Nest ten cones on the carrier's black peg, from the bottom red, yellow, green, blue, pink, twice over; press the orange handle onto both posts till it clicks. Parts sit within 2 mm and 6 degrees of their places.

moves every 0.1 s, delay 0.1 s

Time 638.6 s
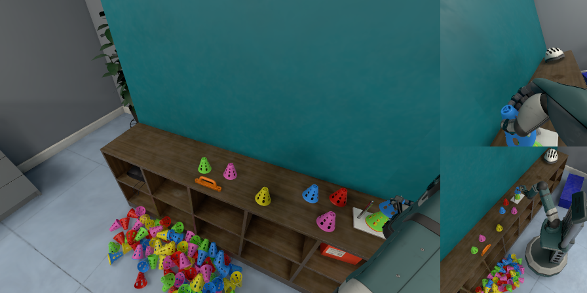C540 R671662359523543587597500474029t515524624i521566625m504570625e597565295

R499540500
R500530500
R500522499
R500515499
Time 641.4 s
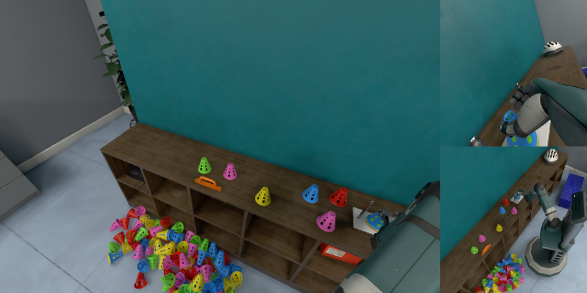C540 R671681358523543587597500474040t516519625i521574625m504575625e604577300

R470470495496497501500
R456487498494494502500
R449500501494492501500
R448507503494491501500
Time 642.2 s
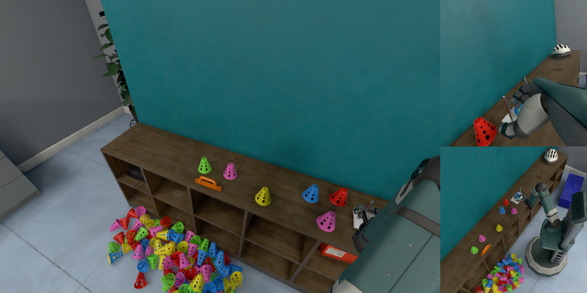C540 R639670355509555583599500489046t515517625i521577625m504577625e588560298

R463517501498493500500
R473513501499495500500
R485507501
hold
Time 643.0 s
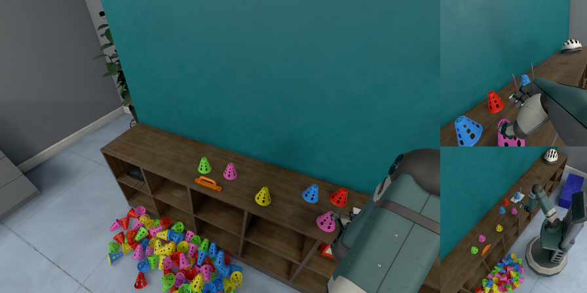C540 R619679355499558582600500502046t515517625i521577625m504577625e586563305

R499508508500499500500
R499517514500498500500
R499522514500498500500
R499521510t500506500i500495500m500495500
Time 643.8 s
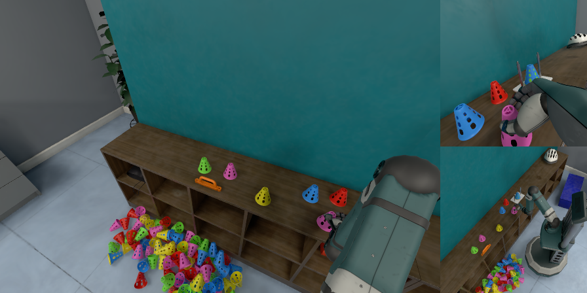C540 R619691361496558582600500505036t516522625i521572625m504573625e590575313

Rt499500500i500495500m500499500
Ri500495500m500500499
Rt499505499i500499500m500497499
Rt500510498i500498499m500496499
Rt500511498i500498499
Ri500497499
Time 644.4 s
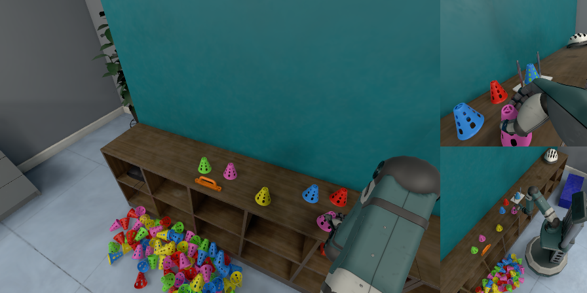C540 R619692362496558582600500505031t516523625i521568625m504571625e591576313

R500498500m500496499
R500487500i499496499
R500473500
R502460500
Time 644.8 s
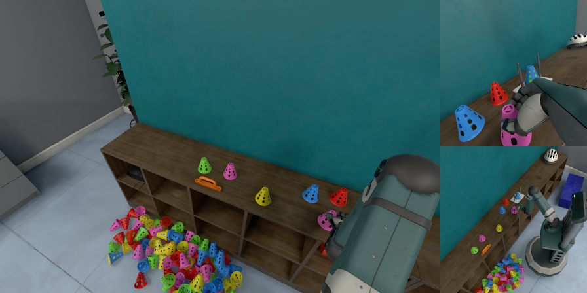C540 R618690361496558581600500505030t516525625i521568625m504571626e589574312

R504452500500501500500
R511450500500502500500
R519453500500503500500
R530460499500505500500
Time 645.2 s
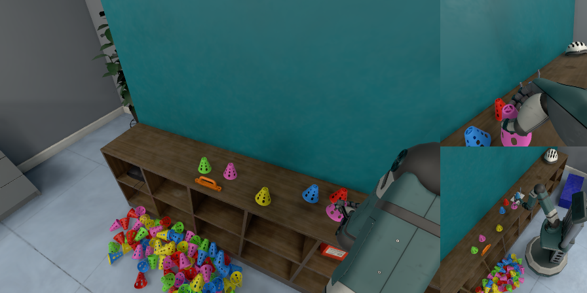C540 R622668361498558582600500503029t516525624i521567625m504571625e581557300

R539468499500507500500
R546476498500507500500
R549482498500507500500
R551487497500507500500
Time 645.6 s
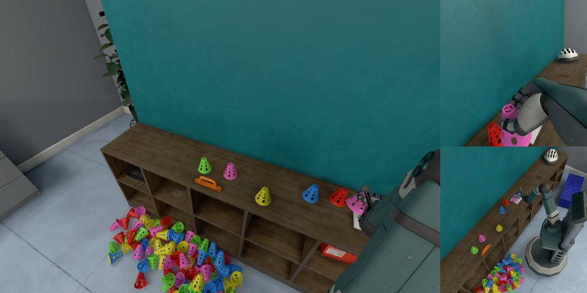C540 R637656361504558582600500495029t516525624i521567625m504571625e578549290

R552492497500507500500
R552496496500507500500
R550499496500506500500
R541501496500505499500
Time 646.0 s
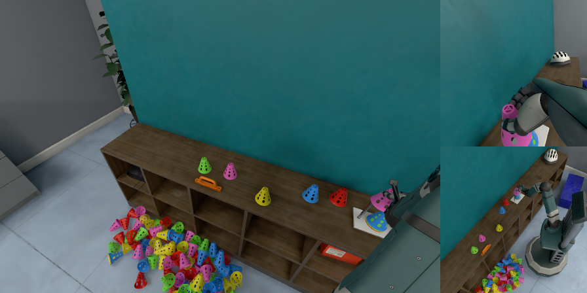C540 R659652361512558581599501485029t516525624i521567625m504571625e584552289

R529501497500503499500
R516500497500502500500
hold
hold
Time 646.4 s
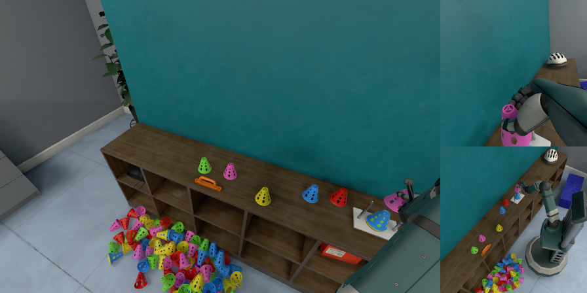C540 R672652360517558580598501479029t516525624i521567625m504571625e589556290

hold
hold
hold
R499513500499500499500
R499527500499499499500
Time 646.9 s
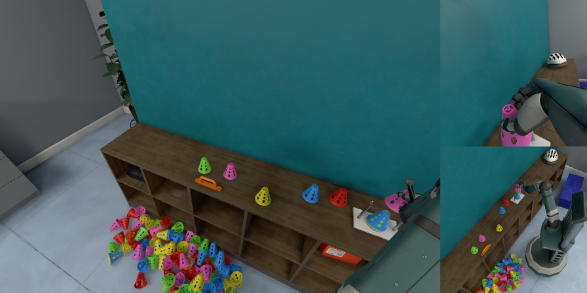C540 R672652359517558580598500479029t516525624i521567625m504571625e589556290

R499539500499499499500
R498545500499499499500
R498545499
R499539499
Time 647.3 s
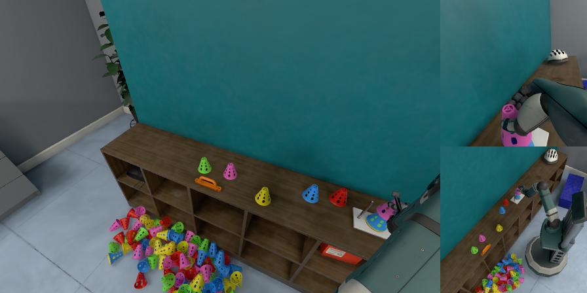C540 R671667359516559579598499481029t516525624i521567625m504571625e596564295

R500530499
R500521499
R500514500
R500509500
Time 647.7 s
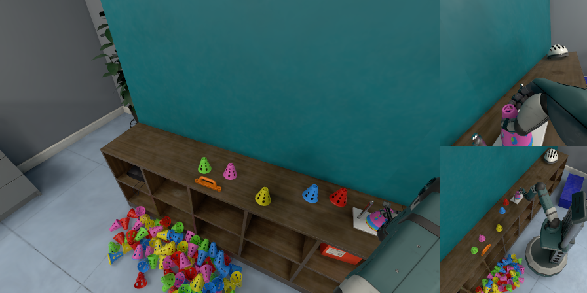C540 R671682359516559579598498481029t516526624i521567625m504571625e602574299

R500507500
R500506499
hold
hold
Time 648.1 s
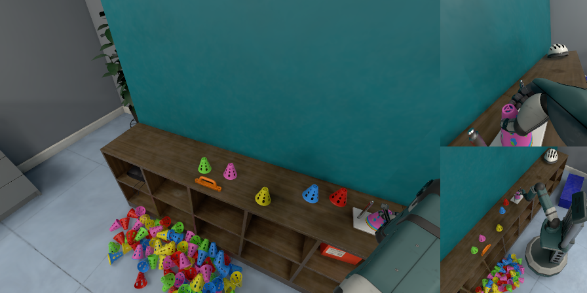C540 R671684359517559579598498481030t516525625i521568625m504571625e604576300

hold
Rt499506499i500497499
Rt500502500i500499500m500499500
Rt500499500i500501500m500501500
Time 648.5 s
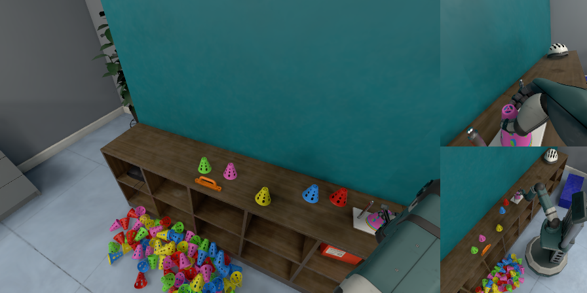C540 R671684359517559579598498481031t516524625i521568625m504571625e604577300

Rt500497500i500503500m500503500
Rt500496500i500505500m500505500
Ri500504500m500504500
Ri500503500m500501500
Rm500499500
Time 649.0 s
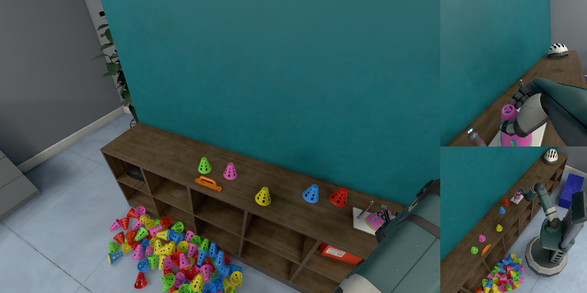C540 R671684359517559579598498481040t516520625i521573625m504576626e604577300

Rt499500500
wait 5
R500487499
R499471497
R499458495500501500500
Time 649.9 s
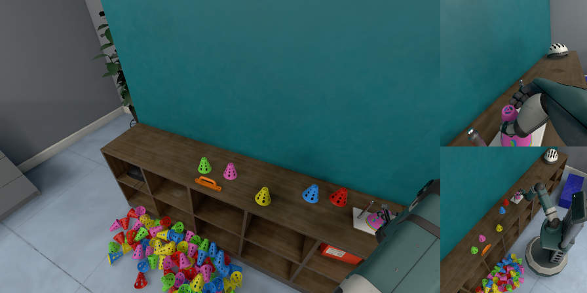C540 R671683359517559579598498481040t515519625i521574625m504575626e603575299

R498451495
R495450500500500500500
R490455507501498500500t500497499i500503500m501502499
R482477523502496500500
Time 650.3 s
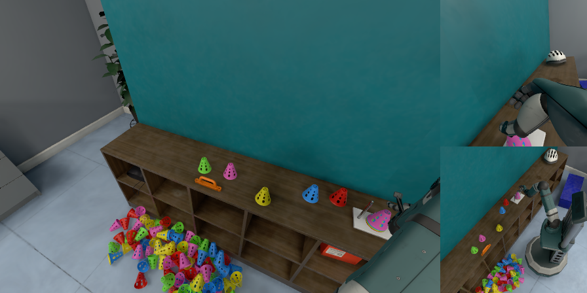C540 R670665357517559579598498480040t515519625i521574625m504575626e594561292

R475498537503493500500i500503500m500502500
R472510545503492500500t500499500
R471512545503492500500
R471515544504492500500
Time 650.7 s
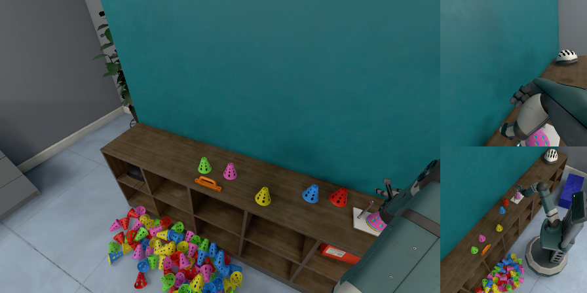C540 R662658368511556582599499487046t515517624i521577625m504577625e589559296

R473520542504493501500
R478529534503494501500
R483536525502496500500
R490535515502497500500
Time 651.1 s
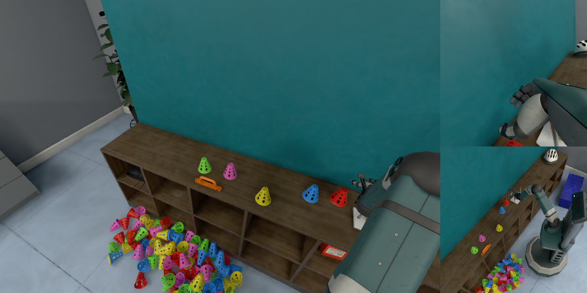C540 R651665387502552585600500498046t515516624i521577625m504577625e589568307

R495528507
R498515501
hold
hold
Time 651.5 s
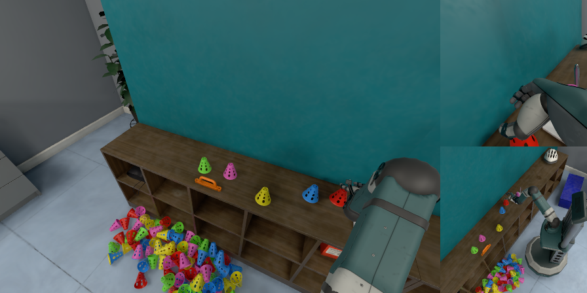C540 R647679392499551586600500501046t515516624i521577625m504577625e592577313

hold
hold
R500511500
R500521500
R500523500
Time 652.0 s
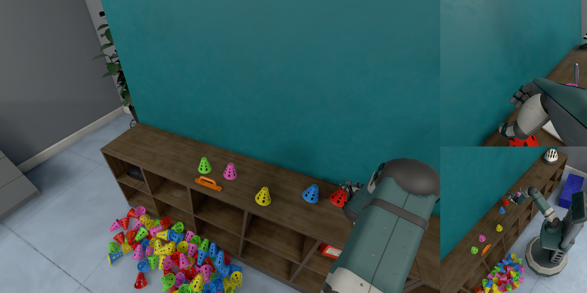C540 R647681392499551586600500501046t515516624i521577625m504577625e592579314

R500519499t500505500i500495500m500495500
R500517499
R500515500t500505500i500495500m500495500
R500509500t500504500i500495500m500495500
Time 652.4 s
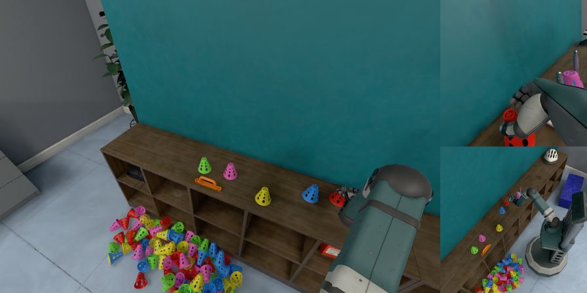C540 R646690392499551586600500501039t515520624i521574625m504574625e595586317

Rt500504500i500495500m500495500
Rt500499500i500495500m500499500
R500501500i500495500m500500499
Ri500495500
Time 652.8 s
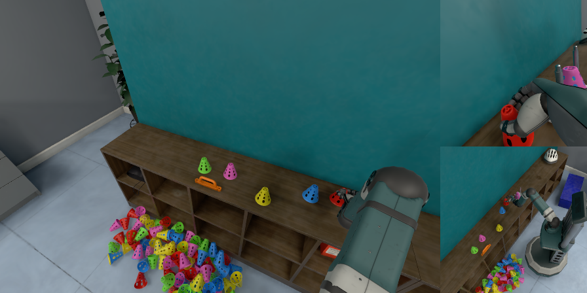C540 R646692392499551586600500501034t515521625i521568625m504571626e595588317

R500500500499500500500t500504500i500499500m500498500
R501499501495499500500t500510499i500498499m500496500
R501499501491497500500i500498499
R501499501490497499500t500509498i500496499m500496499
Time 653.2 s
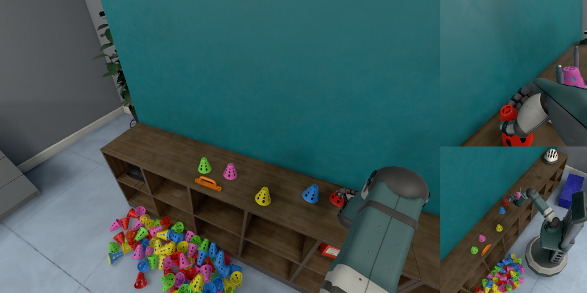C540 R647692392498553585600500502033t516521625i521567626m504571626e595587317

R500499501491497499500i500495499
R500499501494498500500m500495499
hold
R500500500
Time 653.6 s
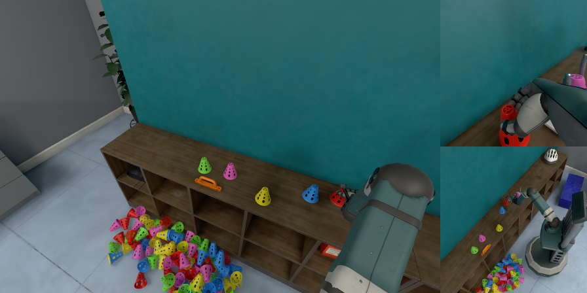C540 R647692392495563577600500507031t516522624i521566625m504570626e594584316

hold
R500498500
R500486500
R500472500
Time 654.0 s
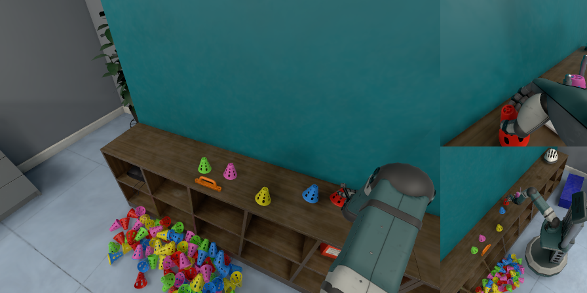C540 R647692392495564577600500507030t516523624i521566625m504569626e594583316

R501458499
R502450498
R505447494499501500500
R509449488499502500500
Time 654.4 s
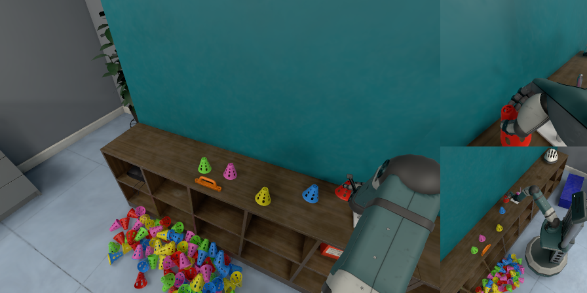C540 R647675392495564577600500506030t516523624i521566625m504569626e589571310

R515456479498504500500
R522464471498505500500
R528476464498507500500
R531485460499508500500
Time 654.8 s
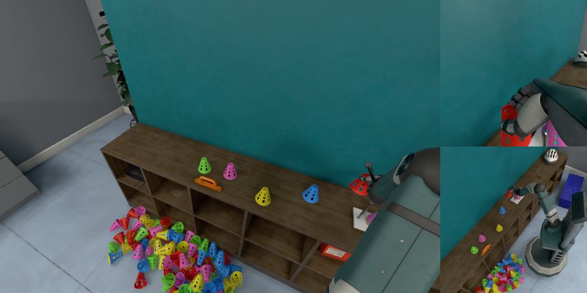C540 R652657385498565576600500502030t516523624i521566625m504569626e585558299

R532493459499509500500
R531498460500509500500
R526501467500507500500
R519501475500505500500
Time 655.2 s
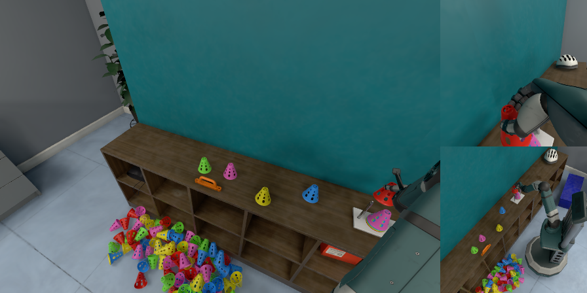C540 R665652368508566575599500490029t516523624i521566625m504569626e587555291

R511500486500503500500
hold
hold
hold
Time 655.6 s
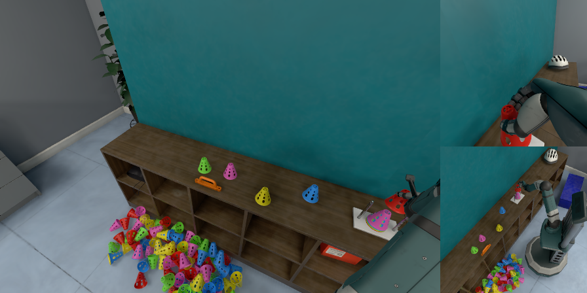C540 R672652359513566574599500483029t516523624i521566625m504569626e588555289

hold
R499513499502501499500
R499528499504502498500
R499540499505502498500
R499544499505502498500
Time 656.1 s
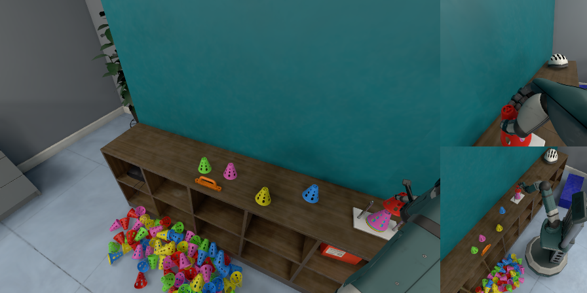C540 R672656359514564575598500482029t516523624i521566625m504569626e592558291

R499543499
R499538500502501499500
R499529500
R500521499500500500500t499507499m501496498
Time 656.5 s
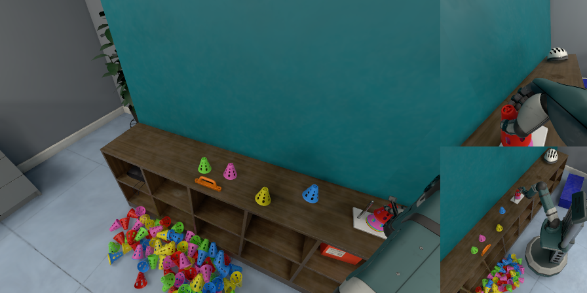C540 R672675359517559579598498480029t516523624i521566625m504569626e600570297

R500514499
R500510499
R500506500
R500504500
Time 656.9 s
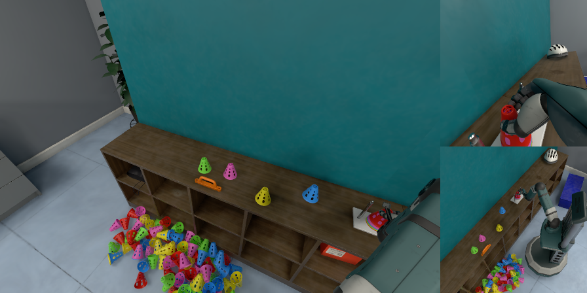C540 R672683359517559579598498480030t515522624i521565625m505569625e603575299

R500503500
hold
hold
Rt499506499i500497499m500497499
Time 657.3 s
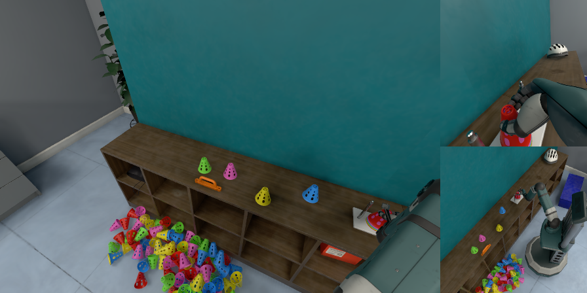C540 R672684359517559579598498480031t516522624i521566625m505569625e604576299

Rt500502500i500499500m500499500
Rt500499500i500501500m500501500
Rt500497500i500503500m500503500
Rt500496500i500504500m500504500
hold
Rt500500499i500505500
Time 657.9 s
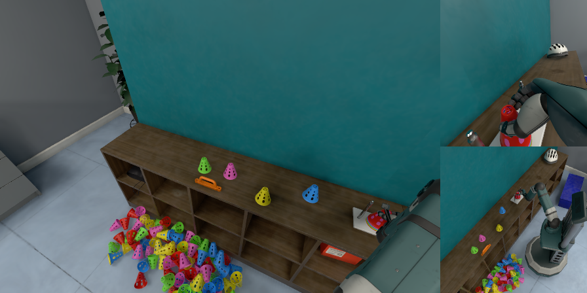C540 R672684359517559579598498480037t516518625i521569625m505572625e604576299

Rt500502500
hold
hold
hold
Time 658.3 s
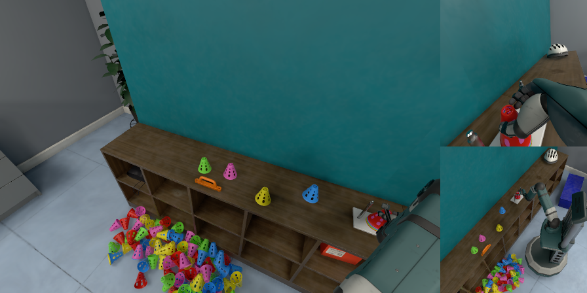C540 R672684359517559579598498480040t516519625i521574625m505574625e604576299

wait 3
R500486497
R498471495
R489460495
R478459498501498500500t499497500i500503500m500504500
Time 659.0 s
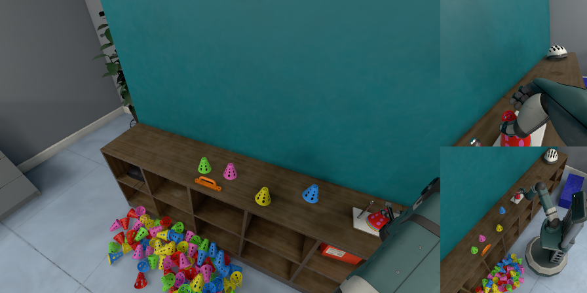C540 R671678358517559579598498480040t516519625i521574625m505574625e601571297

R464472505501496500500
R453488512501493500500
R447499516502492500500t500499500
R446503517502491501500
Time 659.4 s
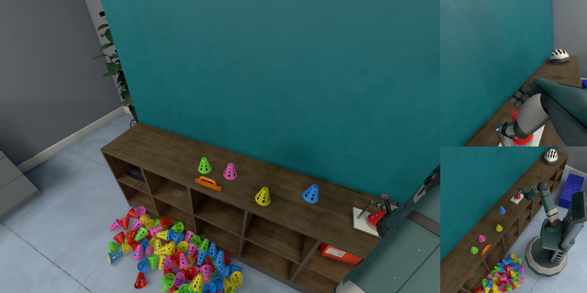C540 R657665359513558580599498486045t515517625i522576625m504577625e591559294

R446504518502491501500
R445505519502490500500
R445505518502490500500
R445504518502490501500
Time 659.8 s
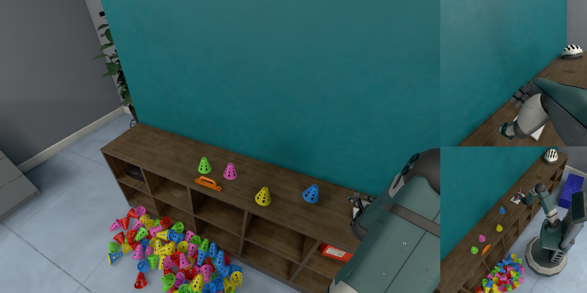C540 R634667366502556583600499499046t515517625i522577625m504578625e584558299

R446504518502489501500
R446504519502489501500
R445504518502489501500
R445504518502488501500
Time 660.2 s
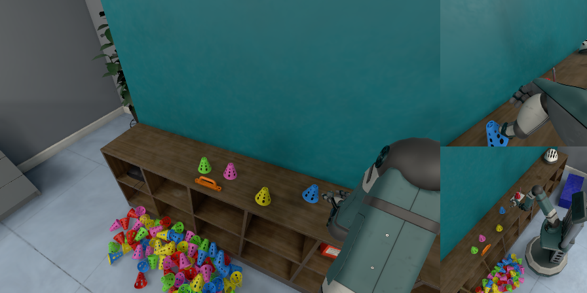C540 R611669373489554584599499514046t515517625i522577625m504578625e576558305

R445505518502488501500
R446505518502488501500
R445506518502488501500
R445508517502488501500
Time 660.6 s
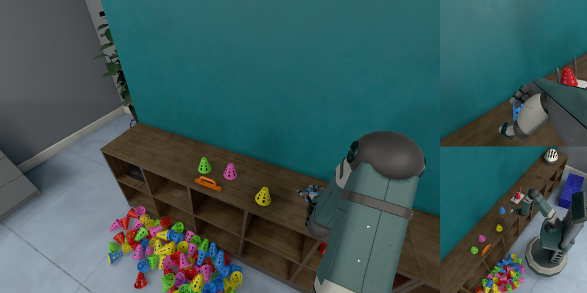C540 R588670380474551582595500530046t515517625i522577625m504578625e568560312

R448513516501488501500
R451516515501489501500
R460516512501491501500
R471513508500494500500
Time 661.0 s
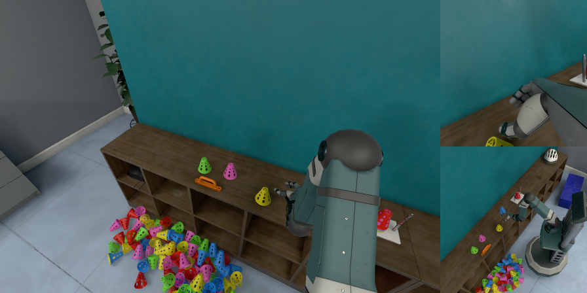C540 R568675386462550578590500544046t515517625i522577625m504578625e559565320

R485507504500496500500
R494502501
hold
hold
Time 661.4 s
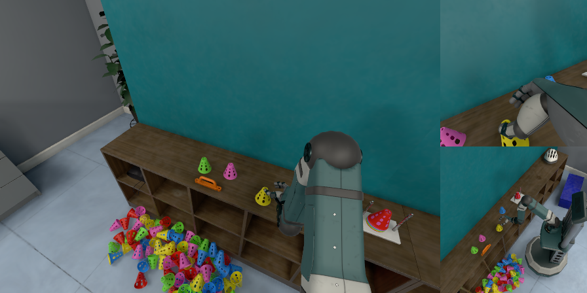C540 R558679389455549575586500551046t515517625i522577625m504578625e556568324

hold
R496509506500499500500
R493518512500498500500
R493522513
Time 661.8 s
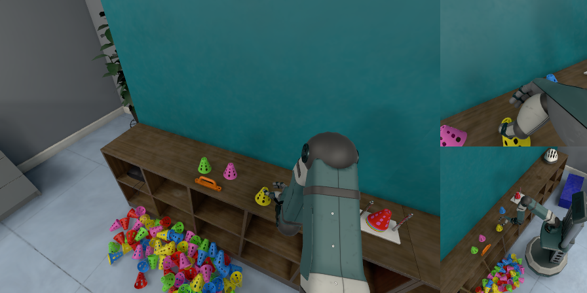C540 R557682391454549574585500552046t515517625i522577625m504578625e555570325

R495520509500499500500t500506500i500495500m500495500
R497518505500499500500
R498517503t500506500i500495500m500495500
R499510501t500505500i500495500m500495500
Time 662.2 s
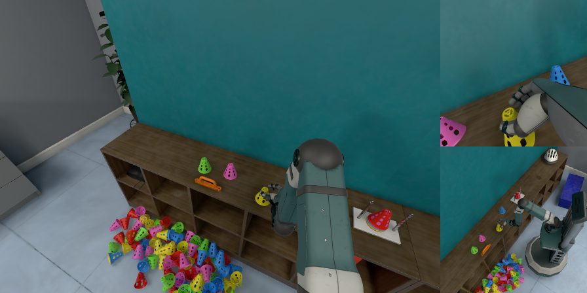C540 R555689394453549573584500554039t515520625i521573625m505574625e555578331

R500503500t500505500i500495500m500495500
Rt500500499i500495500m499500500
Ri500495500
Rt500506499i499498499m500497499
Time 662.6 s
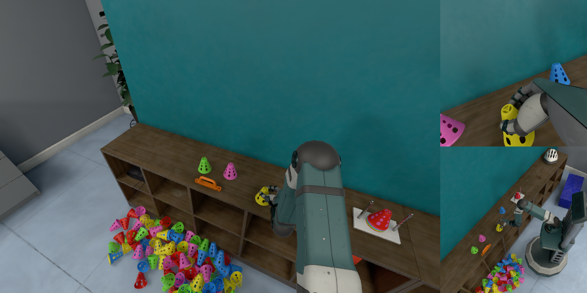C540 R554692395453549573584500554034t516522625i522568626m504573626e555581332

R500500500499500500500t500511499i499497499m500495499
R500499500496499498500m500496499
R500499501493497495500t500510498i500496499
R500499501492496494500
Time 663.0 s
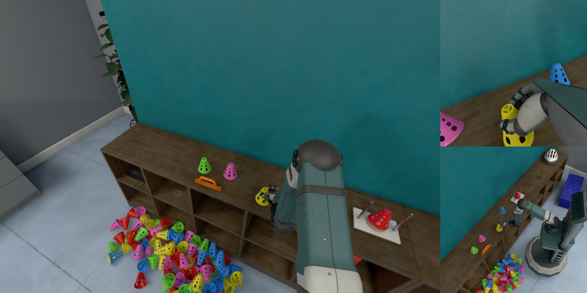C540 R554692394453552572584500555032t516523625i521568625m504572626e555580331

R500499501492496494500
R500499501494498497500t499508498m500496499
hold
hold
